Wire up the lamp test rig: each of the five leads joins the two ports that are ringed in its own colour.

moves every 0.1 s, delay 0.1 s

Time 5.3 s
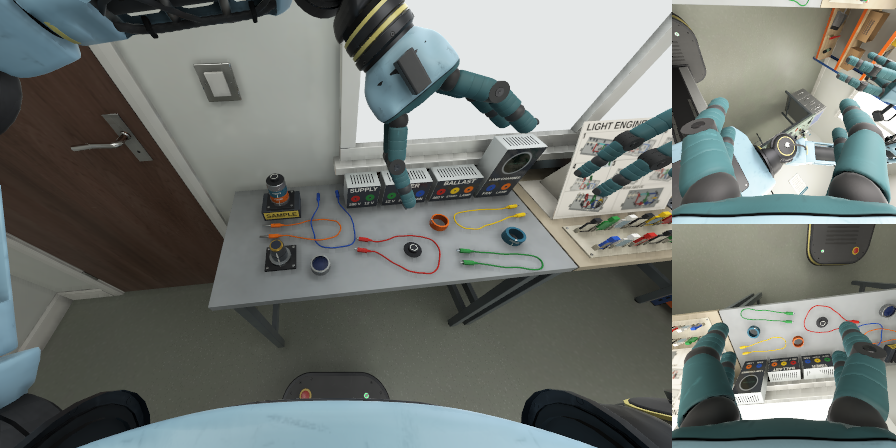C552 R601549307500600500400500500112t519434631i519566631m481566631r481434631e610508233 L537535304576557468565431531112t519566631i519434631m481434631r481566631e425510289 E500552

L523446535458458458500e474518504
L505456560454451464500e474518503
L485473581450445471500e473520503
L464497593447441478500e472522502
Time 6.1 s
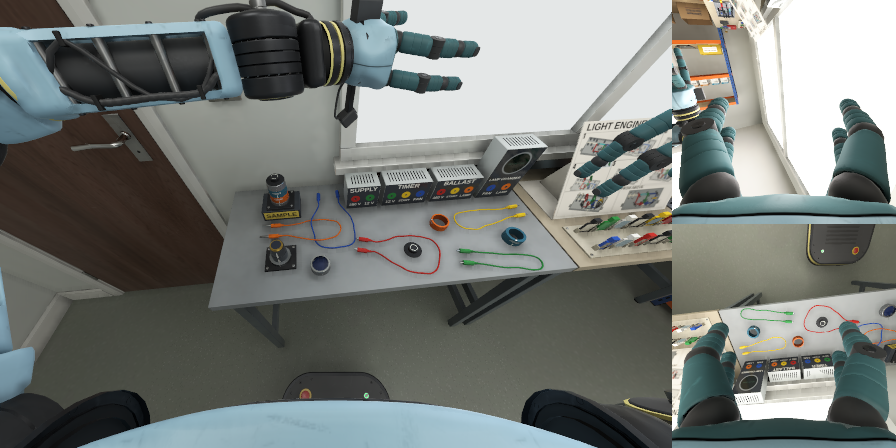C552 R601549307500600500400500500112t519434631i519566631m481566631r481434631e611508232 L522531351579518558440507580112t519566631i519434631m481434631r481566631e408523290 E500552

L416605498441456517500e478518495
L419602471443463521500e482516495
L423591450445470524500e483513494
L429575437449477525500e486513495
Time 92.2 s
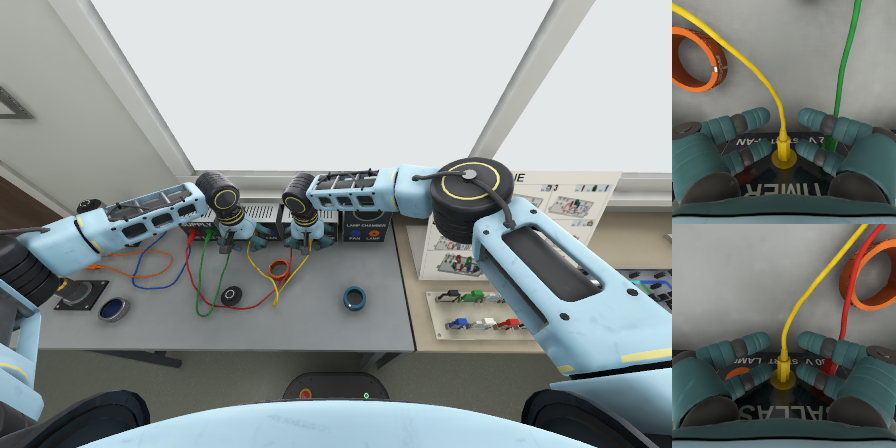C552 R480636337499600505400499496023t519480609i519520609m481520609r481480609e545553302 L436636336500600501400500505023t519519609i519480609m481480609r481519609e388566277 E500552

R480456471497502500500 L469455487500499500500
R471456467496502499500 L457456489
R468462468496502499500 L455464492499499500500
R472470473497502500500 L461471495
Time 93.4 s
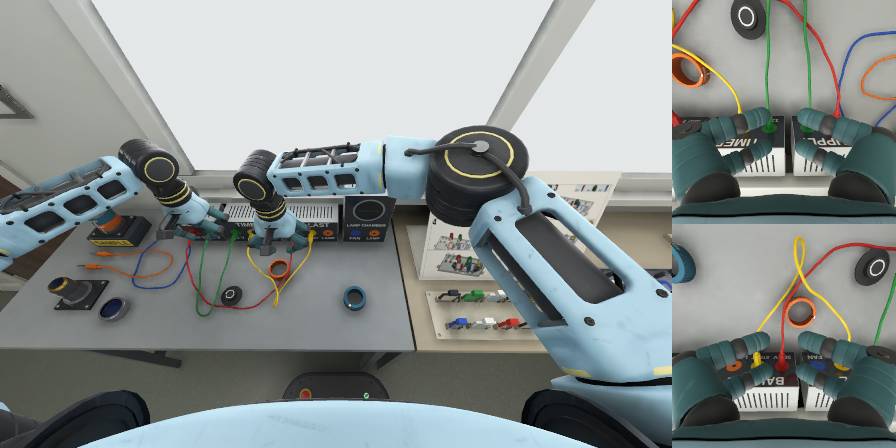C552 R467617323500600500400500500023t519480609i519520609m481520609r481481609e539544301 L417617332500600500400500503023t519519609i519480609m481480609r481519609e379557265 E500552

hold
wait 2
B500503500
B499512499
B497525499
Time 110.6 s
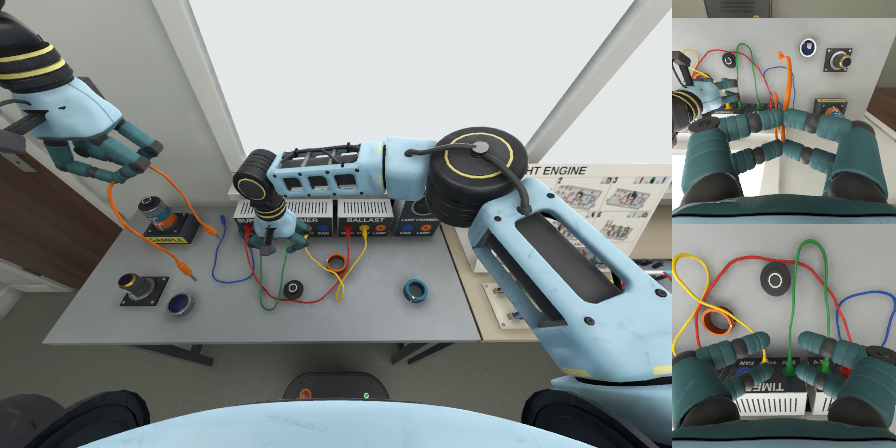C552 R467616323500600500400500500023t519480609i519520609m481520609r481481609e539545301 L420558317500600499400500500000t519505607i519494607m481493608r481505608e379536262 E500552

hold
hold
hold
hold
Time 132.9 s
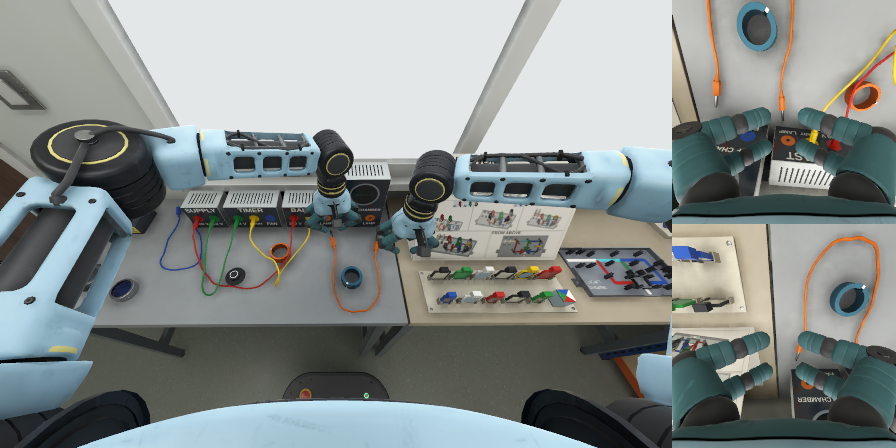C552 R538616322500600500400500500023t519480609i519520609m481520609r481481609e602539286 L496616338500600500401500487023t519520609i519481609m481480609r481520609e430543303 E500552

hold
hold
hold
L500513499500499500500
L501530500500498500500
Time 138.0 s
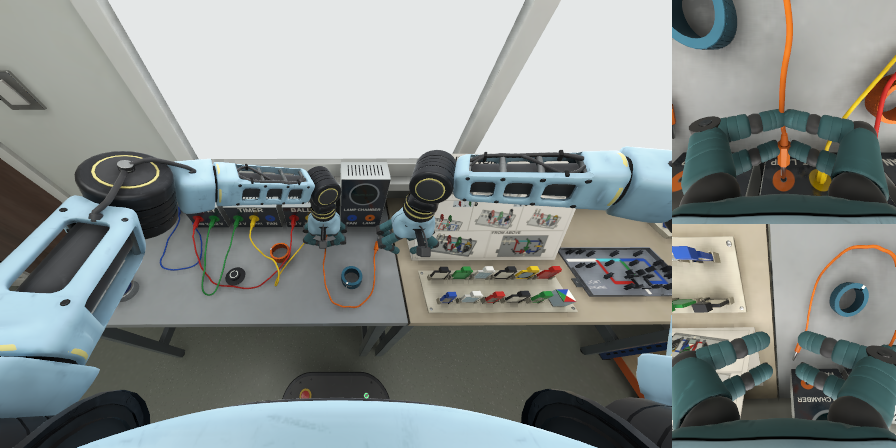C552 R538616322500600500400500500023t519480609i519520609m481520609r481481609e602539286 L491638340500600500400500500000t519506605i519495605m481489607r481511607e430554303 E500552

L500502501501500500500
L499505504502499500500
L499506507503499500500
L499504510
L500501511
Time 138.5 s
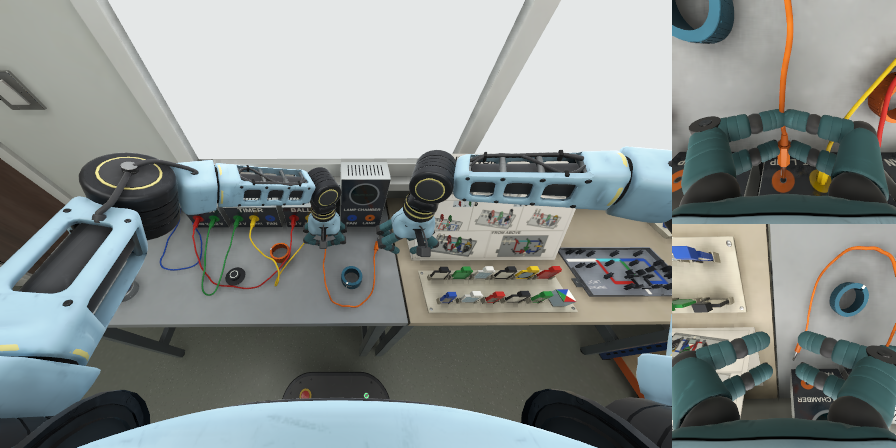C552 R538616322500600500400500500023t519480609i519520609m481520609r481481609e602539286 L491640342500600502400500499000t519506605i519495605m481489607r481511607e431555303 E500552

L499500512
L499499512
L499499513
L500499513
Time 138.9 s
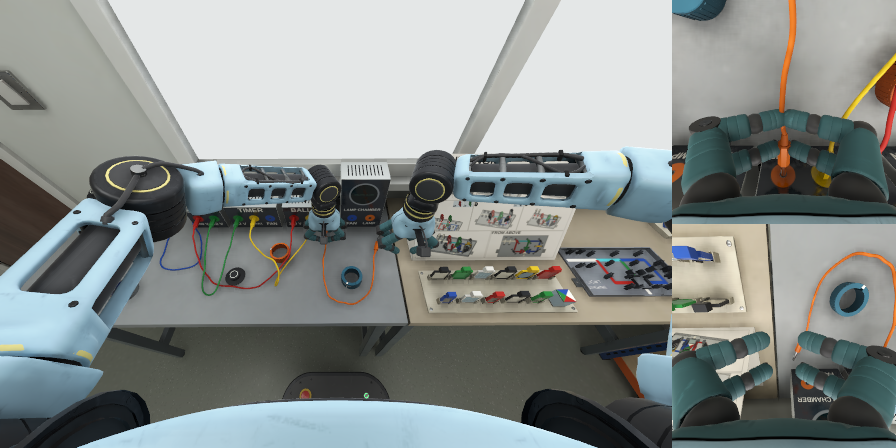C552 R538616322500600500400500500023t519480609i519520609m481520609r481481609e602539286 L490640346500600502400500499000t519506605i519495606m481489607r481511607e433556303 E500552

L499499515
L499500515
L499499516
hold
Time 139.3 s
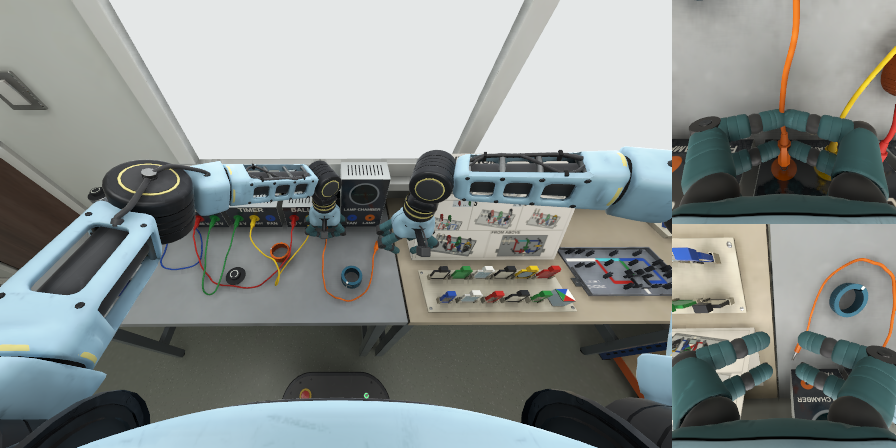C552 R538616323500600501400500500023t519480609i519520609m481520609r481481609e602539287 L491640351500600503400500499000t519506605i519495606m481489607r481511607e436558304 E500552

L499500509r500480481
hold
hold
L499499502
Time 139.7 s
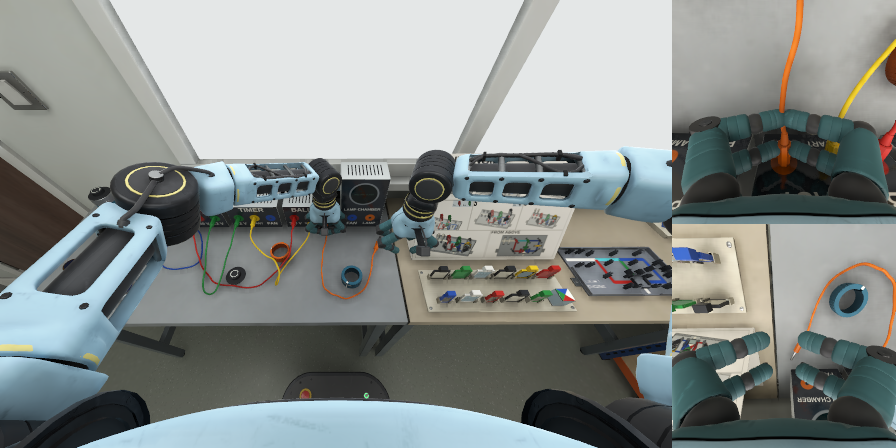C552 R539616323500600500400500500023t519480609i519520609m481520609r481481609e602539287 L491640352500600503400500499000t519506605i519495606m481489607r481511607e437558304 E500552

L499499500
hold
hold
hold
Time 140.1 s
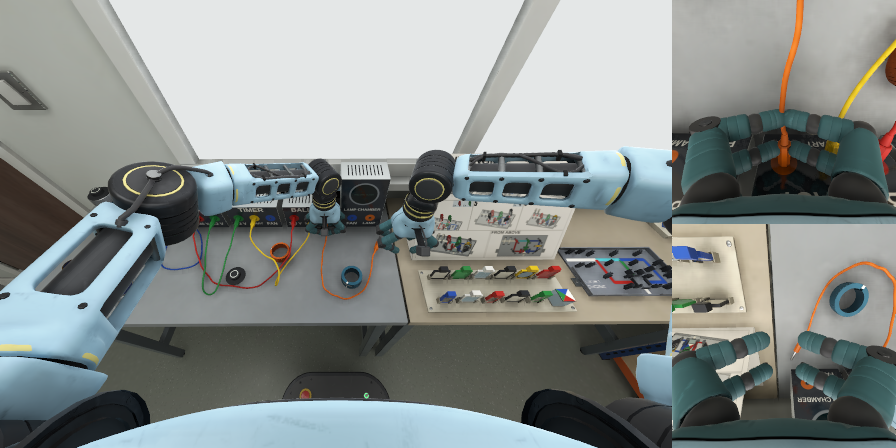C552 R539616323500600500400500500023t519480609i519520609m481520609r481481609e602539286 L491640351500600503400500499000t519506605i519495606m481489607r481511607e436558304 E500552

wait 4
Lt500491493i500515487m500518484r500482484
Lt500499498i500504495m500509493r500491493
Lt500510502i500491502m500496500r500503500
Lt500513503i500486503m500491502r500508502
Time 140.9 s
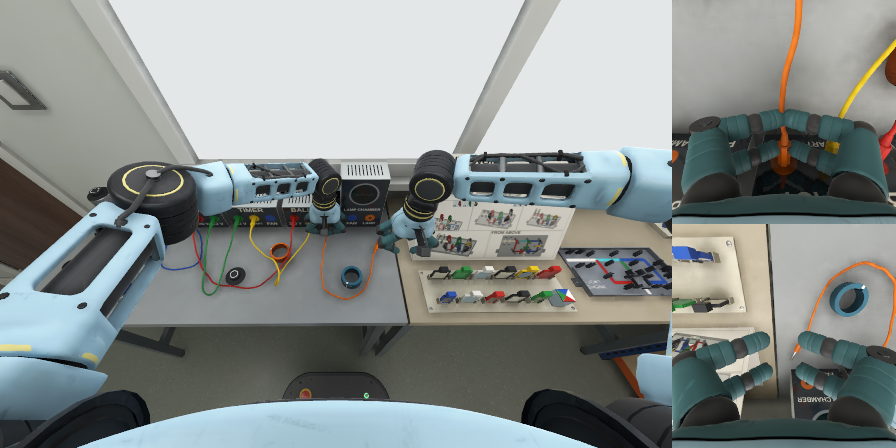C552 R539616323500600500400500500023t519480609i519520609m481520609r481481609e602539286 L491640351500600503400500499000t519507606i519494606m481489607r481512607e436558304 E500552

Lt500513503i500485503m500490502r500508502
L499500499r500507502
Lt500502501i500496501m500497501r500503501
hold
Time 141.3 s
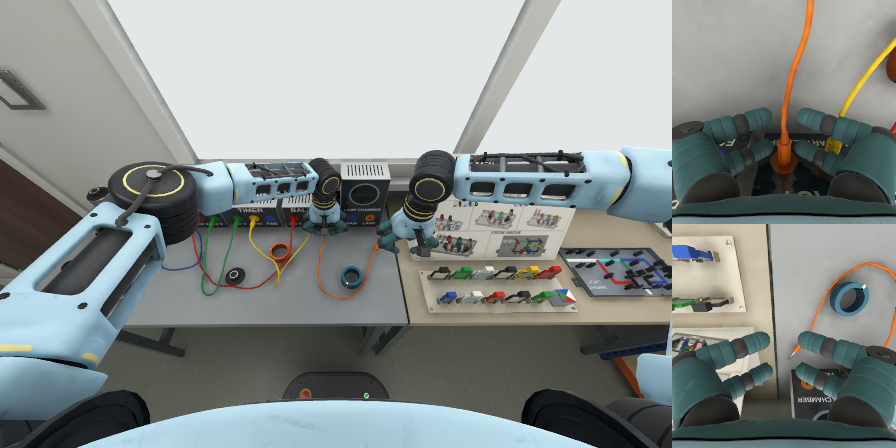C552 R538616322500600500400500500023t519480609i519520609m481520609r481481609e602539285 L491640351500600503400500499025t519521609i519480609m481480609r481520609e436558303 E500552

R497499502500502500500 L499492496i500501500m500501500r500499500e498494500
R493499507500507500500 L499480492e494485501
R487500514500513500500 L497467480
R482500519500518500500 L493459465499500499500
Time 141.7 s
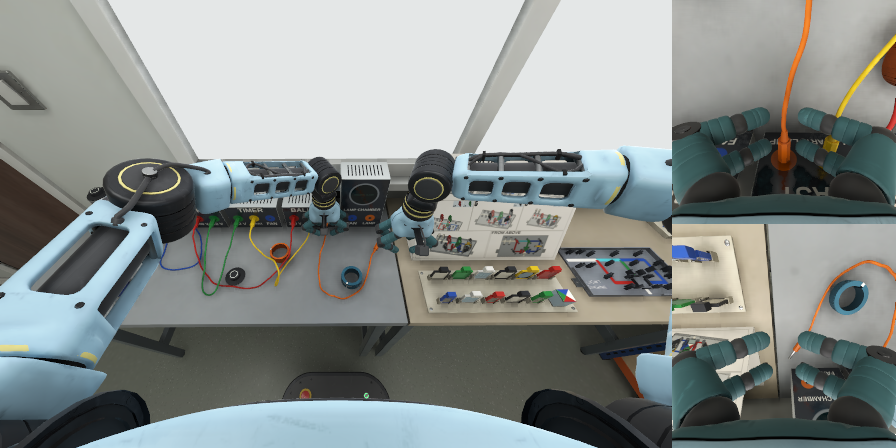C552 R537616324500600500400500504023t519480609i519520609m481520609r481481609e600539287 L490636350500600503400500499023t519520609i519480609m481480609r481520609e433553303 E500552

R478500522500521500500e475498518 L489457450498500499500
R478499523501521500500 L486458440497500500500
R480499521501519500500 L485464440497501500500
R484499517501516500500 L488472449e473478489
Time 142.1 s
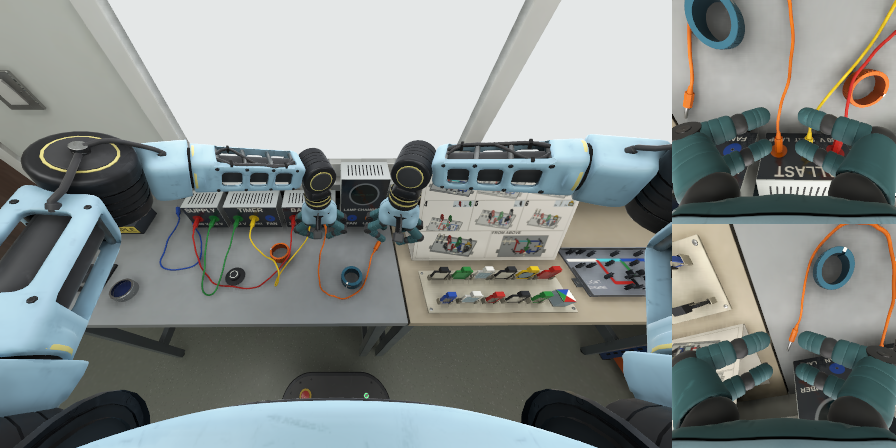C552 R531617332500600500404500528023t519480609i519520609m481520609r481481609e592539293 L487623334500600502400500499023t519520609i519480609m481480609r481519609e420543300 E500552

R489499511501511501500 L492482465e483485492
L496490481498500501500e495493497
hold
R500500500500500500500
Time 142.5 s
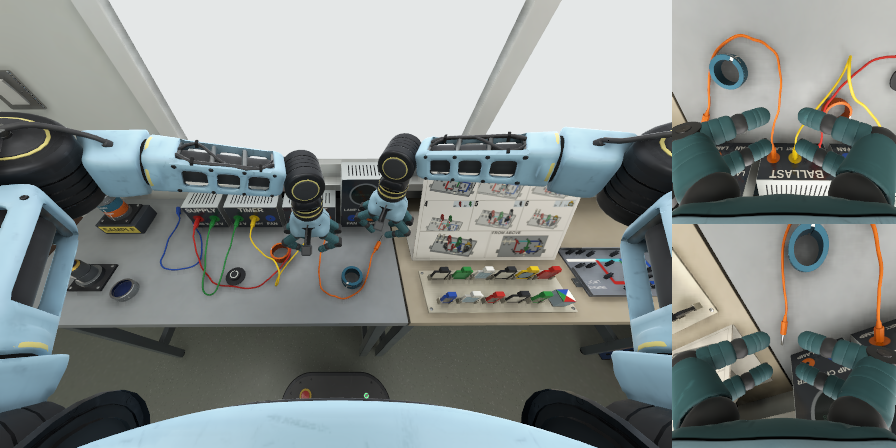C552 R527616336499600500408499539023t519480609i519520609m481520609r481481609e589539295 L485617323500600501400500500023t519520609i519480609m481480609r481519609e416539298 E500552

hold
hold
hold
hold
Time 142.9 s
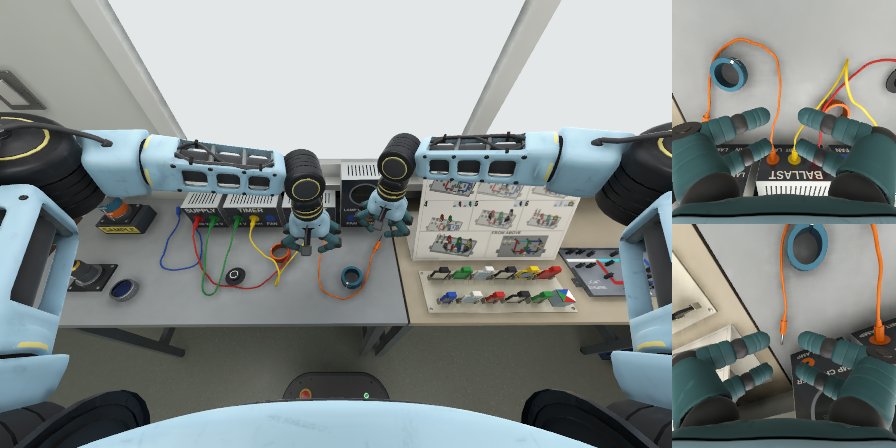C552 R527617336500600500408500539023t519480609i519520609m481520609r481481609e589539295 L485616323500600500400500500023t519520609i519480609m481480609r481519609e416539298 E500552

hold
hold
R501500499 L501500498
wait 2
R501499498 L500499499
hold
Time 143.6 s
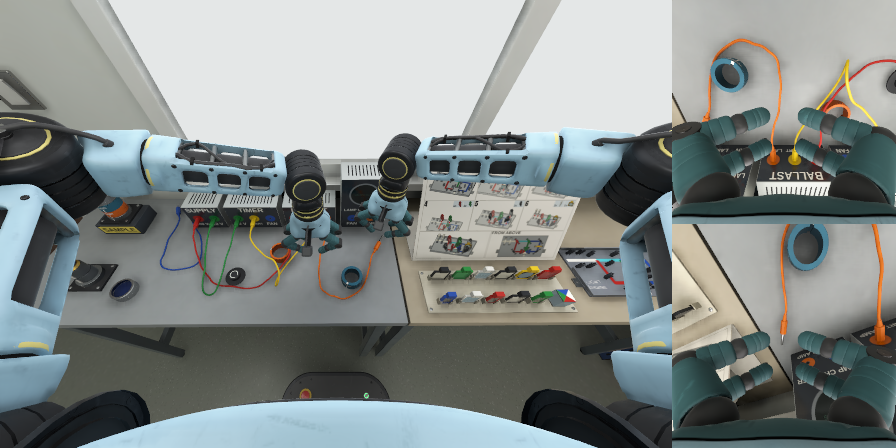C552 R527617336499600500408499539023t519480609i519520609m481520609r481481609e589539295 L485617323500600500400500500023t519520609i519480609m481480609r481519609e416539298 E500552

R500499499
R500502499
R499514500500502500500
R499529500500504500500
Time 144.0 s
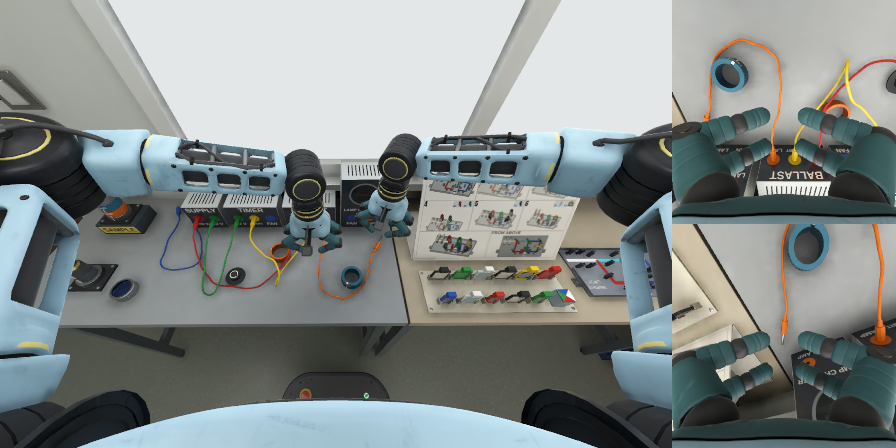C552 R528618336499600500408499540023t519480609i519520609m481520609r481481609e589540295 L485616323500600500400500500023t519520609i519480609m481480609r481519609e416539299 E500552

R499549501500507500500
R499562502501508500500e485528510
R500565501501508500500
R500560500
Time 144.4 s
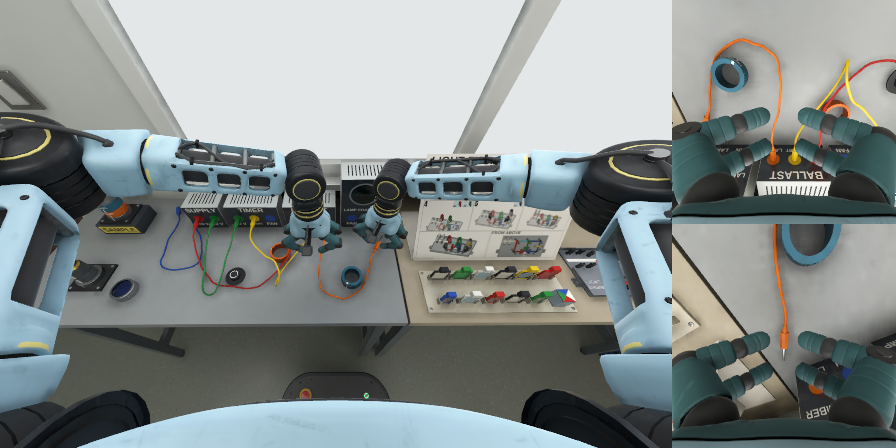C552 R527636337500600500412500547023t519480609i519520609m481520609r481481609e585548298 L485616323500600500400500500023t519520609i519480609m481480609r481519609e416539298 E500552

R500548499501503500500
R500538498
R500523498
hold
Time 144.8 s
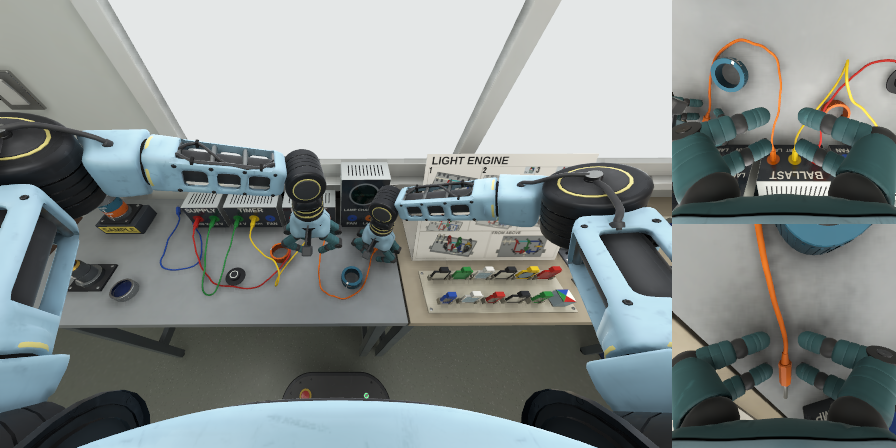C552 R527650337500600500413500550022t519481608i519519608m481519609r481481608e582556299 L485616323500600500400500500023t519520609i519480609m481480609r481519609e416539299 E500552

Ri500500501
Rr500499501
Rt500499502
Rr500499502
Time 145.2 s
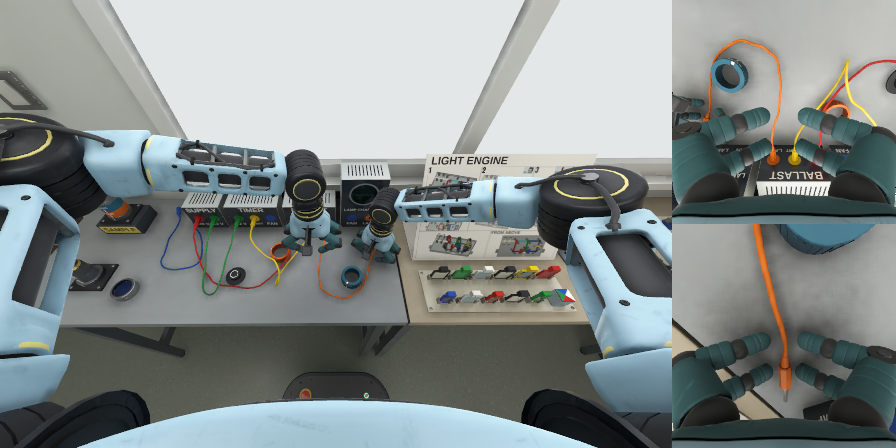C552 R527650337500600501413499549022t519481608i519519608m481519608r481481608e582556300 L485617323500600500400500500023t519520609i519480609m481480609r481519609e416539299 E500552

Rm500501502
Ri500501502
Rr500498502
Rt500499503r500498503
Ri500501503m500502502
Rt500504502i500496502m500496502r500503502
Rt500504501i500496501m500496501r500504501
Rt500504500i500495500m500495500r500505500
Rt500504501i500496501m500495501r500504501
Rt500504501i500496501m500496501r500504501
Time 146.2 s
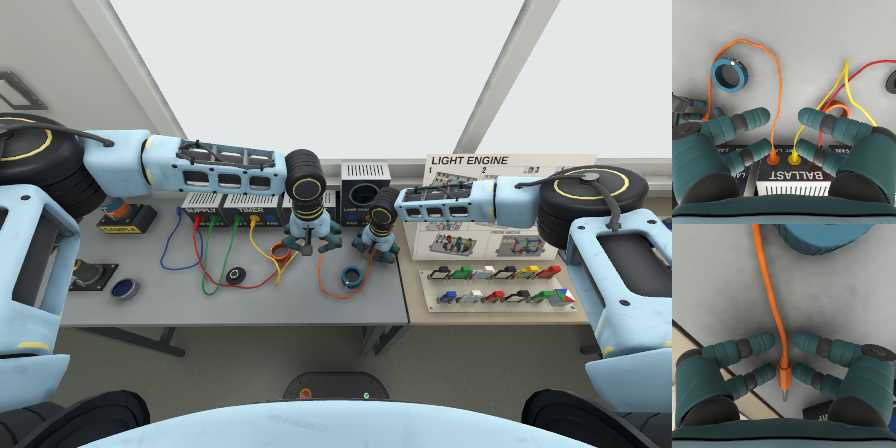C552 R527650337500600501413499550013t519486608i519515608m481515608r481485608e582556300 L485616323500600500400500500023t519520609i519480609m481480609r481519609e416540299 E500552

Rt500504501i500496501m500501501r500499501
Rt500504501i500496501
Rt500504501i500496501
Rt500503502i500497502
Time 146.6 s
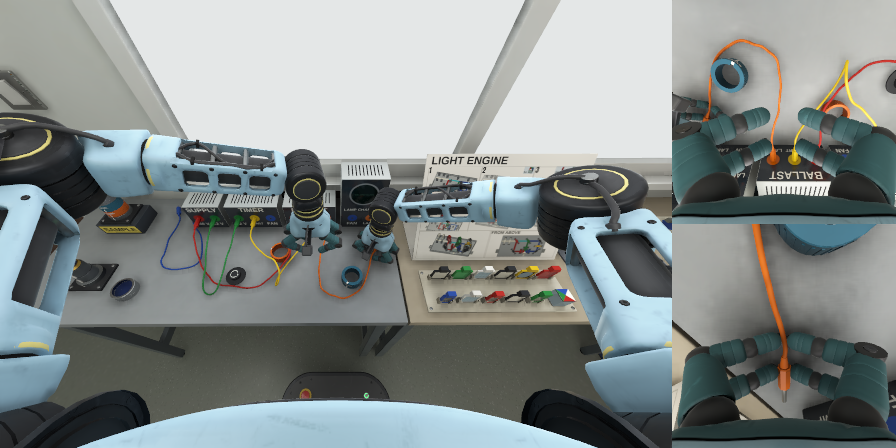C552 R527650337500600501413499550002t519491607i519510607m481513607r481487607e582556300 L485616323500600500400500500023t519520609i519480609m481480609r481519609e416539299 E500552

Rt500500502i500501502
R501506499t500504497i500492495m500492495r500508495
Rt500509492i500484487m500483488r500517488
R501503499t500513488i500479480m500479481r500521481
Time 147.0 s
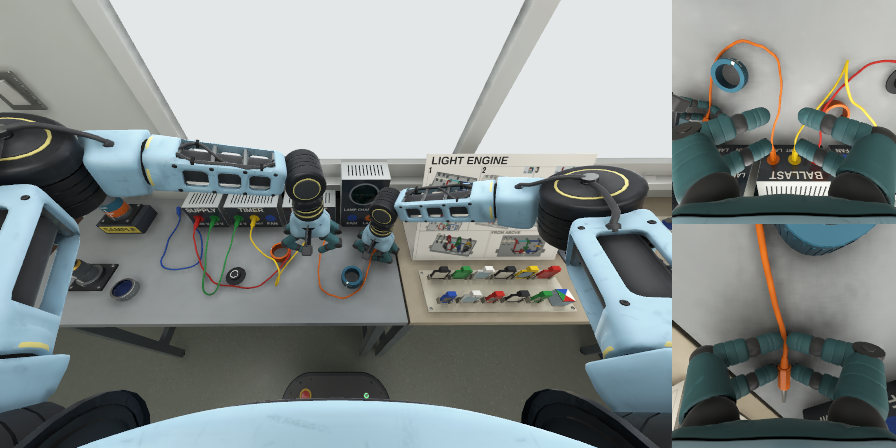C552 R527650337499600500413499549000t519493607i519509607m481512607r481488607e582556300 L485616323500600500400500500023t519520609i519480609m481480609r481519609e416539299 E500552

R501491499i500481482r500519483
R501477499500499500500m500481483e505487499
R500464499500494500500t500512490e507479499
R499458497500486500500e506477498
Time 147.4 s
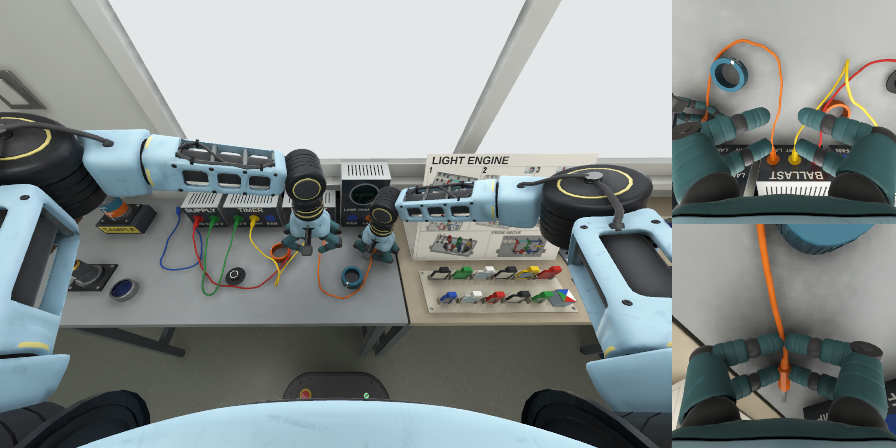C552 R527646337500600501413499549000t519493606i519507606m481511606r481489606e583553298 L485616323500600500400500500023t519520609i519480609m481480609r481519609e416539298 E500552

R497461493500473500500e507481497
R495468491499462500500e505484497
R494482499499463500500
R495496509499472500500
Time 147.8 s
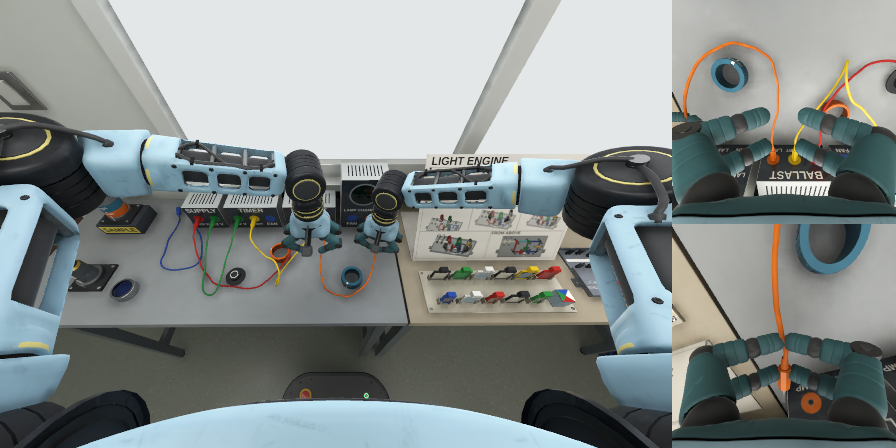C552 R526634335499600500402499519000t519493606i519507606m481511606r481489606e586547298 L485617323500600500400500500023t519520609i519480609m481480609r481519609e416540299 E500552

R496509514500485500500i500482483
R498517512
R499515507
hold
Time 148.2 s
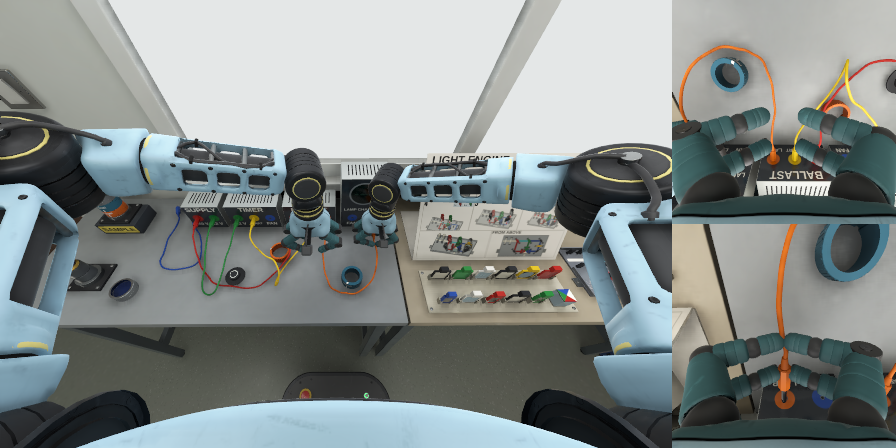C552 R525636339499600499400499500000t519493606i519507606m481511606r481489606e582550299 L485616323500600500400500500023t519520609i519480609m481480609r481519609e416539298 E500552

hold
hold
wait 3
R501502502501499500500
R501504505501498500500
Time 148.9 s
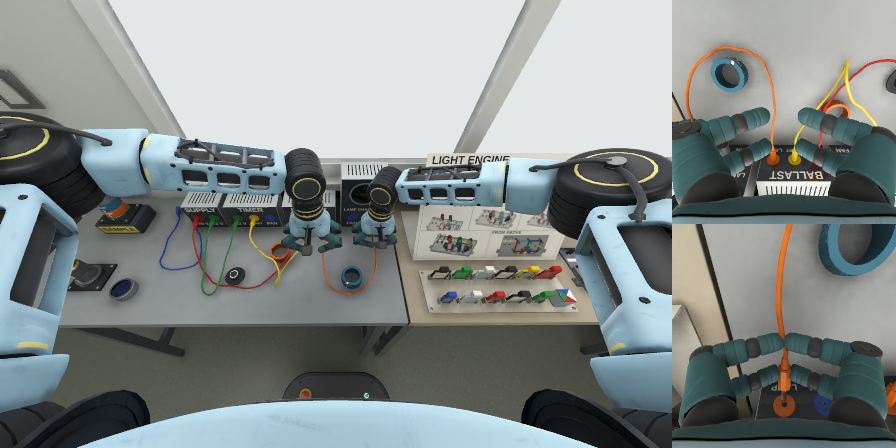C552 R525638340499600500400499500000t519493606i519507606m481511606r481489606e582550299 L485616323500600500400500500023t519520609i519480609m481480609r481519609e416539298 E500552

R501505509501498500500
R501503511501498500500
R501501512
R500500512
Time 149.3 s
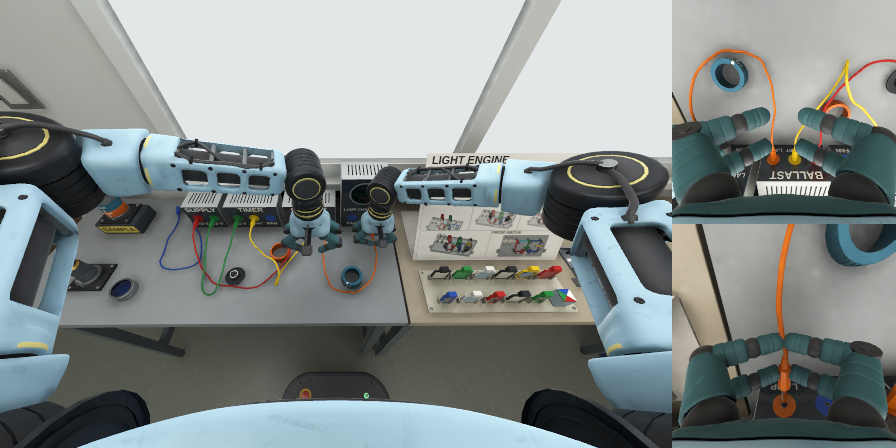C552 R526639343499600501400499498000t519493606i519507606m481511606r481489606e581552300 L485616323500600500400500500023t519520609i519480609m481480609r481519609e416539298 E500552

R499499512
R500499513
R500499514
R500499514
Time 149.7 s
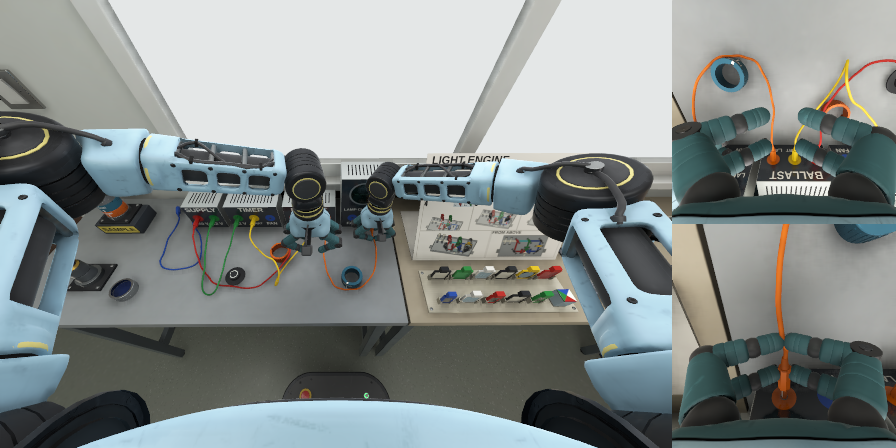C552 R526639347499600501400499497000t519493606i519507606m481511606r481489606e578553301 L485616323500600500400500500023t519520609i519480609m481480609r481519609e416539298 E500552

R500499514
R500499514
R500499512
hold
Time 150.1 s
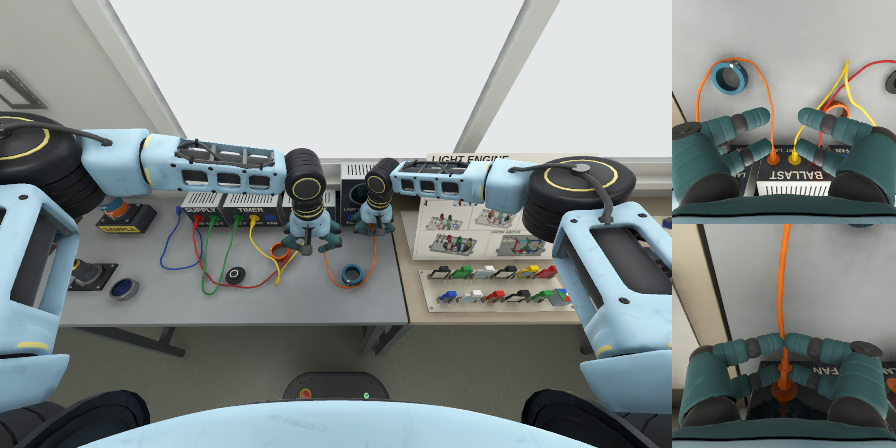C552 R526639352499600501400499497000t519493606i519507606m481511607r481489606e576555302 L485616323500600500400500500023t519520609i519480609m481480609r481519609e416539299 E500552

hold
hold
R501499502
R501499500
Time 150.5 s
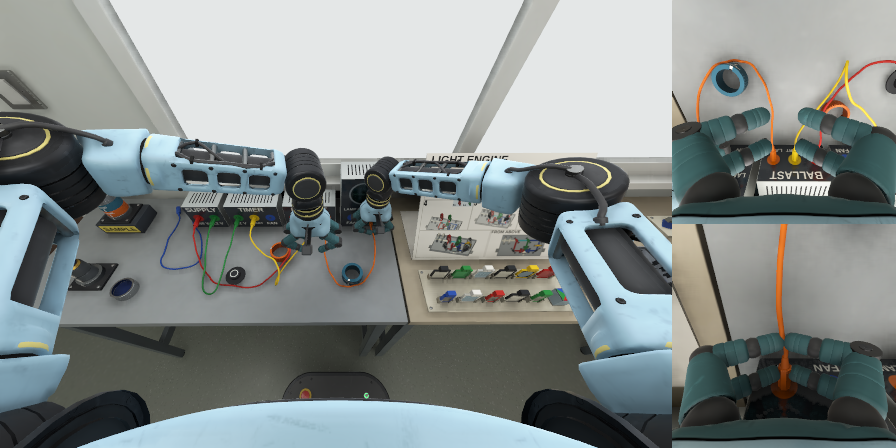C552 R525640353499600501400499497000t519493606i519507606m481511607r481489606e576555302 L485616323500600500400500500023t519520609i519480609m481480609r481519609e416539299 E500552

R500499499
hold
hold
hold
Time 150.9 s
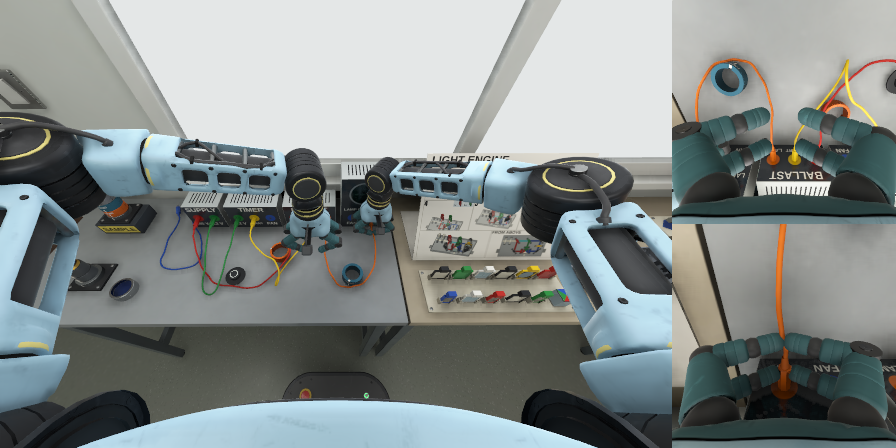C552 R525640352499600502400499498000t519493606i519507606m481511607r481489606e576554301 L485616323500600500400500500023t519520609i519480609m481480609r481519609e416539299 E500552

hold
R500499500
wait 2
Rt500510492i500484485m500482485r500517486
Rt500502497i500494494m500491493r500508494
Rt500491502i500507501m500503501r500496501
Rt500488503i500512503m500508502r500492503
Rt500487503i500513503m500509502r500491503
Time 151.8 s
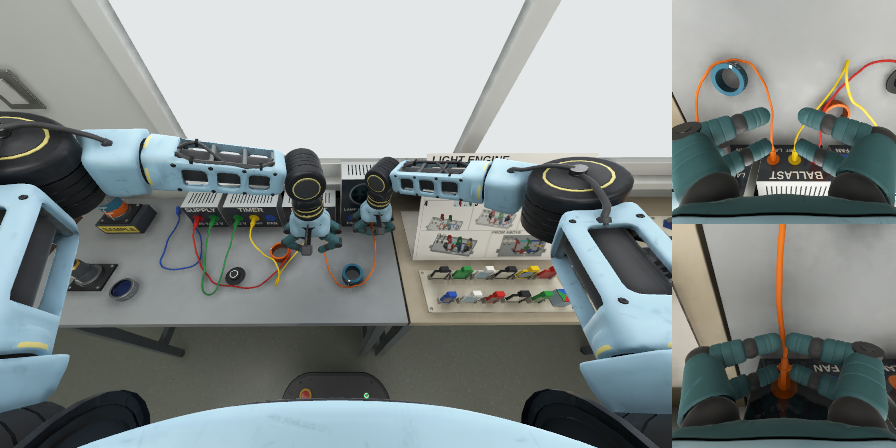C552 R526639352499600502400499498010t519486608i519512607m481514607r481486607e576554301 L485616323500600500400500500023t519520609i519480609m481480609r481519609e416539299 E500552

Rt500493502m500508502
Rt500498501i500504501m500503501r500497501
Rt500501500i500501500
R500492496i500499500m500499500e499493501 L493499499500497500500
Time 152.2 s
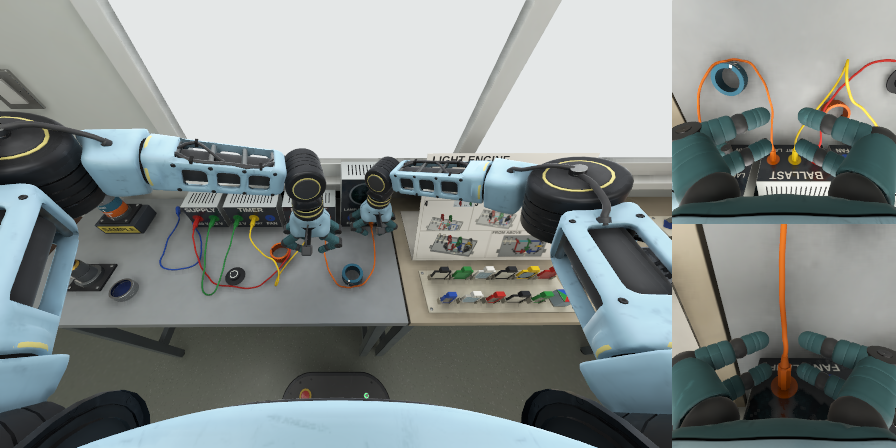C552 R526639352499600501400499498024t519480610i519520609m481521609r481480609e576554301 L485616323500600500400500500023t519520609i519480609m481480609r481519609e416539298 E500552

R500480492 L482498499500491500500
R493469484500492500500 L467496500500483500500
R480465475500478500500 L452494499500476500500
R465467468500462500500 L440492500500470500500e453497472
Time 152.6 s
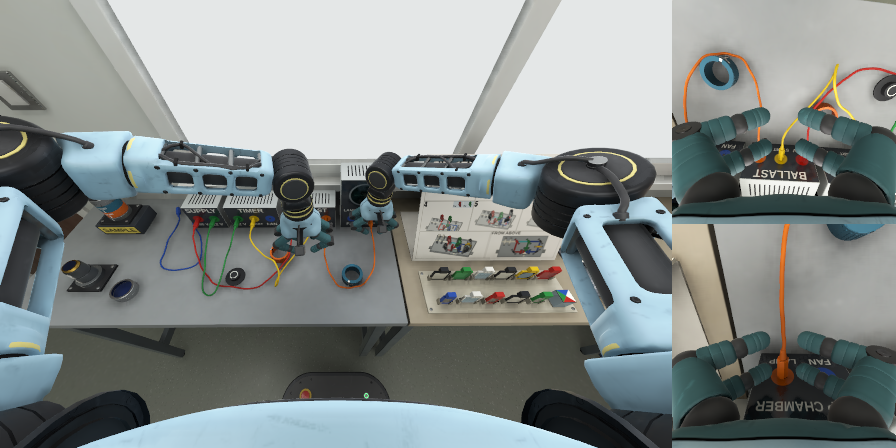C552 R523632347499600502401499489023t519480609i519520609m481520609r481480609e578549300 L476616323500600500401500484023t519520609i519480609m481480609r481519609e408539295 E500552

R452472464499449499500 L432492500500466500500e450496465
R446477462499441499500 L428492501500464500500
R444479462499438499500e468492507 L427492501500463500500
R445480463499439500500e466492506 L430492501500464501500
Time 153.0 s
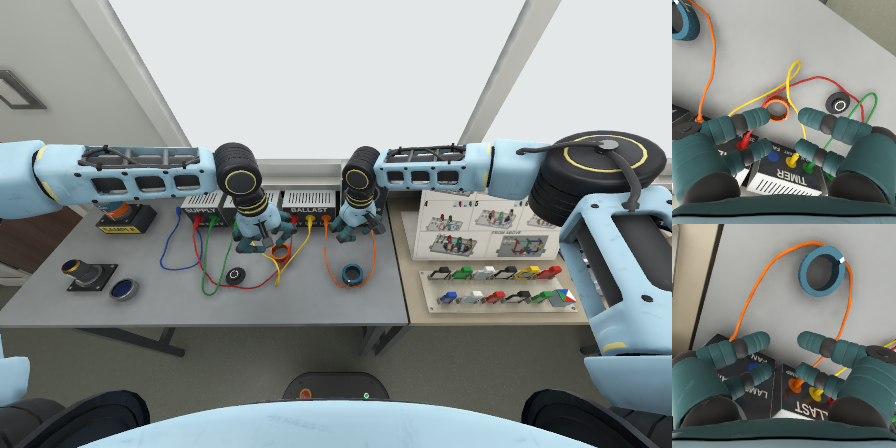C552 R507623335499600501427500432023t519480609i519519609m481520609r481480609e572545302 L453613323501600500416501446023t519520609i519480609m481480609r481519609e391538282 E500552

R448481464499441500500e464493505 L435492500500467501500
R454484468499448500500 L445493499499472501500
R464487474500459500500 L457494499500478501500
R476491483500472500500 L472496500500485501500
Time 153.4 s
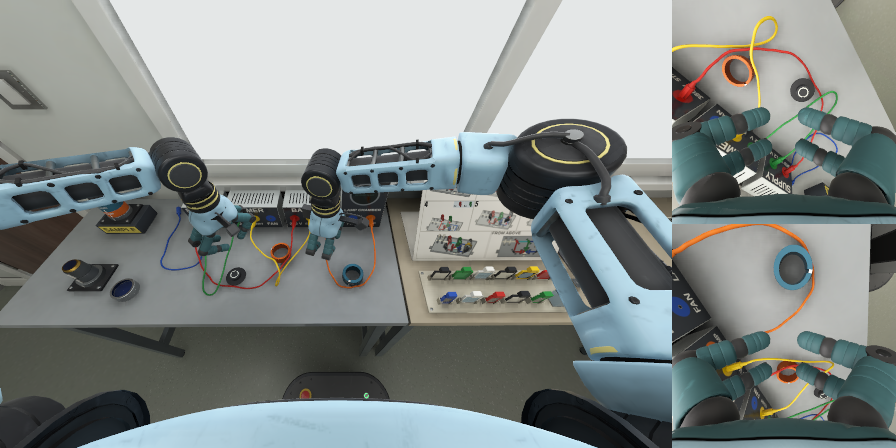C552 R490617325500600500481500402023t519480609i519519609m481520609r481480609e562543303 L433611324501600500440501420023t519520609i519480609m481480609r481519609e381541269 E500552

L486498500500492501500
R497498496
hold
L501499499
